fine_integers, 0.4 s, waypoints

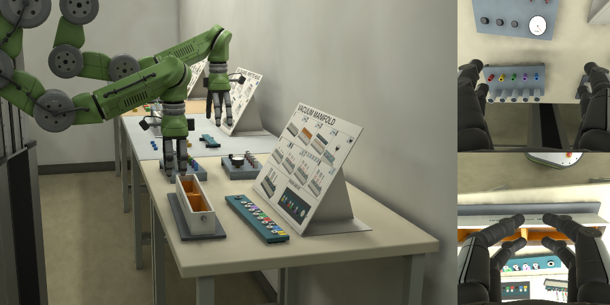R 389 -62 977, 0 0 -100, -27 96 0, 22, tips 18 -19 146, 18 19 146, -18 18 146, -18 -18 146. L 473 315 1047, 1 0 -100, 31 -95 0, 126, tips 18 74 147, 18 -74 147, -18 -74 147, -18 74 147. Base. Camera 635 -1547 1384, -7 97 -23, 100 7 0
38925,-6184,97743,-4225,31096,-23,2219,1842,-1888,14630,1842,1930,14650,-1842,1848,14627,-1842,-1850,14628,47274,31472,104744,31019,4870,139,12610,1842,7400,14658,1842,-7407,14654,-1842,-7407,14654,-1842,7407,14654,0,0,0

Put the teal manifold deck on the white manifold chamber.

40308,-6184,97203,-4421,31185,100,2241,1842,-1897,14629,1842,1966,14619,-1842,1802,14651,-1842,-1804,14651,48702,31436,104075,30997,4737,-26,12610,1843,7400,14657,1842,-7408,14654,-1842,-7407,14654,-1842,7407,14654,92,58,0
